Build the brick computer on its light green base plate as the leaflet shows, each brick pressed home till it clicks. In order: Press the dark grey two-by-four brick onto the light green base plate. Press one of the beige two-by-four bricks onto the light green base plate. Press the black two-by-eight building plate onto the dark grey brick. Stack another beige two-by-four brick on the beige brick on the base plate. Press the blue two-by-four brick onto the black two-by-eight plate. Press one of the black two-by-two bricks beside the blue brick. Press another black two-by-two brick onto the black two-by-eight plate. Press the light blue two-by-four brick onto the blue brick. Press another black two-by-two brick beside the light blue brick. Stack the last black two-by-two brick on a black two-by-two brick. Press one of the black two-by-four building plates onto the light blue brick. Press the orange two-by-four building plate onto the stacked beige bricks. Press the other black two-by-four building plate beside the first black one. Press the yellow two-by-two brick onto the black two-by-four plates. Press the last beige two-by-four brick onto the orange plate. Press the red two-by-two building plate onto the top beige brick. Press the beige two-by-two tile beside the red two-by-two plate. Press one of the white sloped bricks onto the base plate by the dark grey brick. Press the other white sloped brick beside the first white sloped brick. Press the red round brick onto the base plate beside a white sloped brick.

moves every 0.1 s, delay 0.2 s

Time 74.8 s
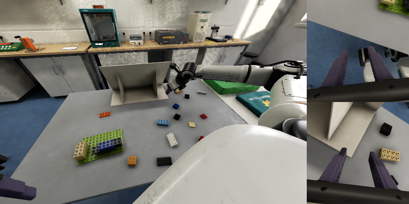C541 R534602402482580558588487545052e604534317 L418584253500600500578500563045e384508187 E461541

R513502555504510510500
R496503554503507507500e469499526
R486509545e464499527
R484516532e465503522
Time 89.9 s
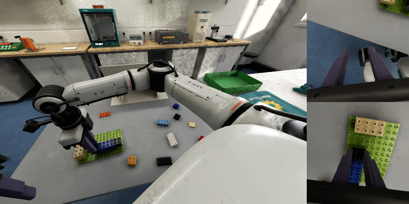C541 R436606298500600500469500595025e506535324 L418583253500600500578500563045e384507187 E461541

hold
hold
R502496501
R506488503500501500500
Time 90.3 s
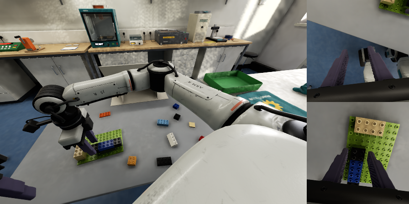C541 R436606298500600500469500595045e506535324 L418583253500600500578500563045e384507187 E461541

R517485509500503500500
R535487518500506500500
R548492525500508500500
R554498528499509500500
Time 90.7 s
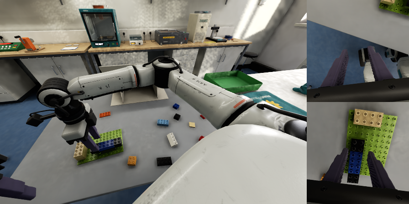C541 R442601301500600500472500596045e510533327 L418583253500600500578500563045e384508187 E461541

R556502529499509500500
R556504529500509499500
R556504529500509499500
R556504529500509499500
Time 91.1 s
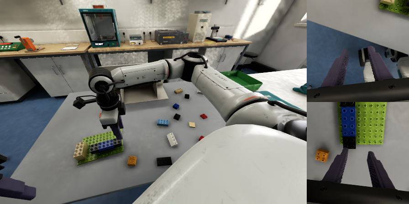C541 R466600314499600500486500599045e535533337 L418583253500600500578499563045e384508186 E461541

R556503529500509499500e559498495
R556503529499509499500
R555505528499509499500
R552508526500509499500
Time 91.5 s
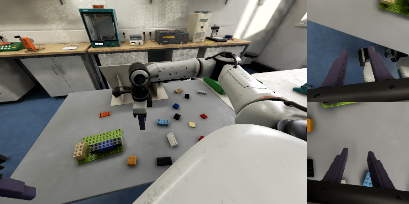C541 R494601328499600500502500600045e569533336 L418583253500600500578499563045e384507186 E461541

R542514522500507499500
R530522516500505499500
R518524510
R507518504
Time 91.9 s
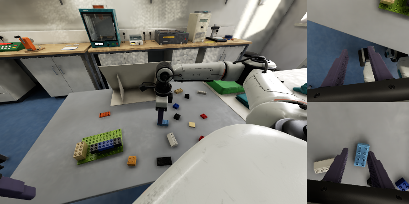C541 R512608338499600499513501599045e587535329 L418583253500600500578500563045e384507186 E461541

R501510500
R499504500
hold
R500500500
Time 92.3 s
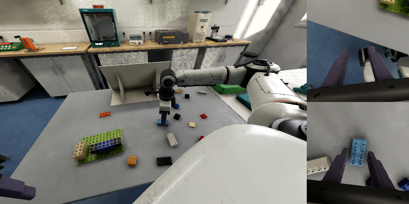C541 R514613339500600500513500599045e588537328 L418583253500600500578500563045e384507187 E461541

hold
R500500500500500500460
R499500500500500500460
R499501500500500500460
R500501500500500500460
R500500500500500500475
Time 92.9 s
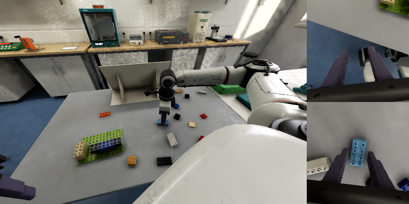C541 R514613339500600500513500599031e588537328 L418583253500600500578500563045e384507187 E461541

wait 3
R497497499500499500500
R493491496
R482485490500497500500
R467482482500493500500e468492515
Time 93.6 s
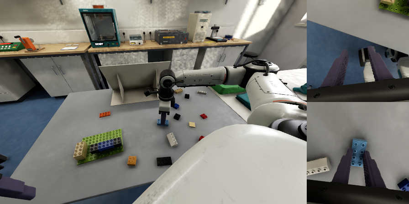C541 R514613339500600500512500599025e588537329 L418583253500600500578500563045e384507187 E461541

R455482475500491499500
R450483472500491500500
R448485471500490501500
R448485471500490501500
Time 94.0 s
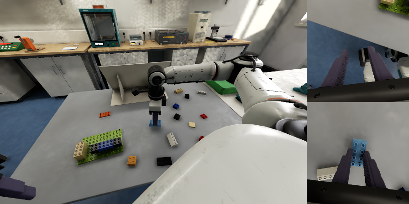C541 R497605330501600500502500600025e569534336 L418583253500600500578500563045e384507187 E461541

R448485471500490500500
R448485471500490500500
R449485471500490501500e442491493
R450486472500491501500e447488489
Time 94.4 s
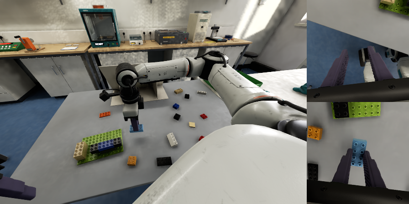C541 R474598317501600500486500599025e542531338 L418583253500600500578500563045e384507187 E461541

R454492474500492501500e451494486
R461501478499492501500e460501486
R473507486500494501500
R488511494500498501500
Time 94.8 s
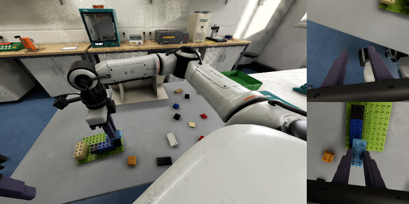C541 R453593304501600500473500596025e520529332 L418583253500600500578500563045e384507187 E461541

R497509499
hold
R501501500
hold
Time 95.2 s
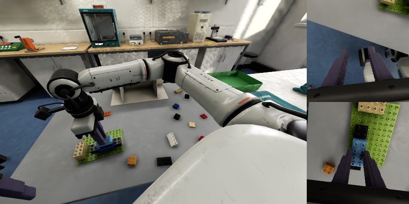C541 R448597302500600500470500595025e517530331 L418583253500600500578500563045e384507187 E461541

hold
R499504501
R499507501
R500507500
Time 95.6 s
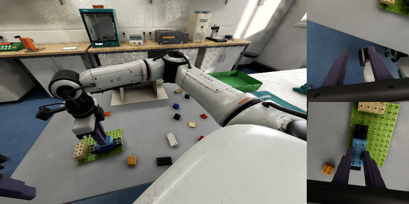C541 R448597302500600500470500595025e517531331 L418583253500600500578500563045e384507187 E461541

R500506500
R500509500
R500514500
R500518500
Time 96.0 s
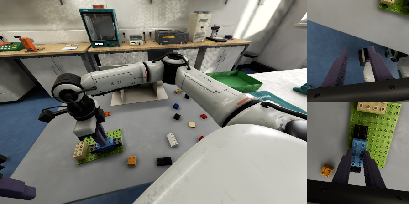C541 R448600302500600500470500595025e517532331 L418583253500600500578500563045e384507187 E461541

R501519500
hold
R501519500
hold
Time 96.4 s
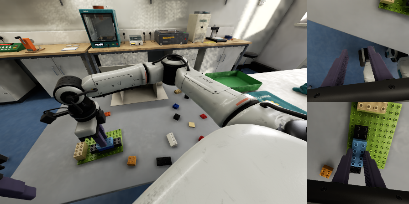C541 R447601302500600500470500595025e516533331 L418583253500600500578500563045e383508187 E461541

hold
R500510500
R500502500
R501500500
hold
R500500500
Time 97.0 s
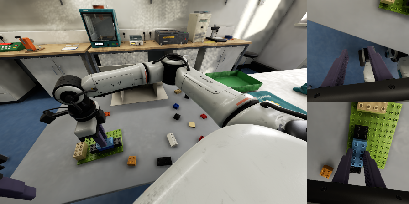C541 R448601302500600500470500595025e517532331 L418583253500600500578500563045e384507187 E461541

hold
R500500500500500500520
hold
hold
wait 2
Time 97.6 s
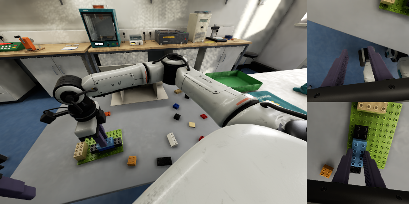C541 R448601302500600500470500595025e517532331 L418583253500600500578500563045e384507187 E461541

hold
R500499500
R502492502
R507486507500501500500
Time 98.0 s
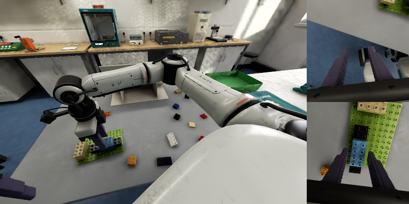C541 R448601302500600500470500595045e517532331 L418583253500600500578500563045e384507187 E461541

R521485518500503500500
R535487529500505500500
R542491536500506500500
R545497538500506500500
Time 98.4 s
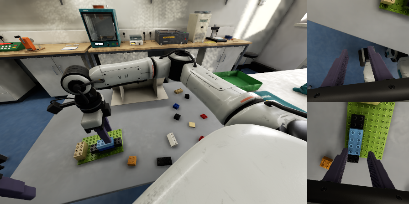C541 R455595308500600500473500596045e523530333 L418583253500600500578500563045e384507187 E461541

R546500538500506499500
R547500539500507499500
R546500539500507499500
R546500539500506499500
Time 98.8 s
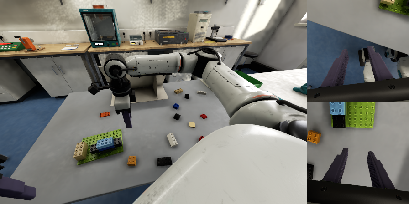C541 R475593325500600500482500598045e546530338 L418583253500600500578500563045e384508186 E461541

R546500539500506499500e544499493
R546500539500507500500
R546500540500507500500
R547501539500506499500
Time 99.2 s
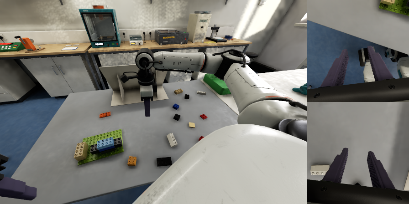C541 R495595342500600500492500600045e568532336 L418584253500600500578500563045e384508187 E461541

R546500539501506499500
R546500539501507499500
R546500539500507499500
R546500539500506500500
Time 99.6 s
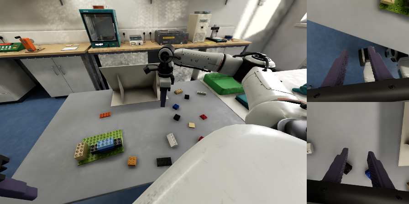C541 R516595360500600500502500600045e584533331 L418585253500600500578500563045e384508187 E461541

R546499539501506500500
R546500539501507499500
R546500539501507499500
R546501539501507499500
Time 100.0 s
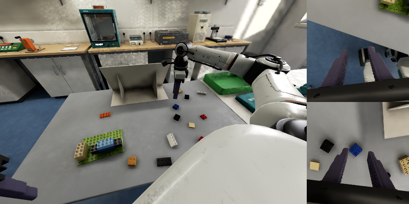C541 R539595379500600499514501599045e592534326 L418585253500600500578500563045e384508187 E461541

R544505538501506499500
R539511534501505500500
R530521527501504500500
R520530519501503499500
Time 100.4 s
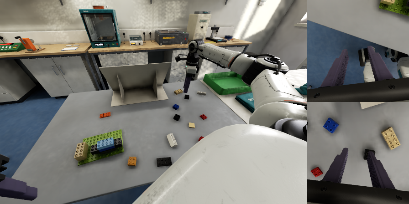C541 R559597396499600499523501597045e590534328 L418585253500600500578500563045e384508187 E461541

R510533511
R503532505
R500523501
R499514500
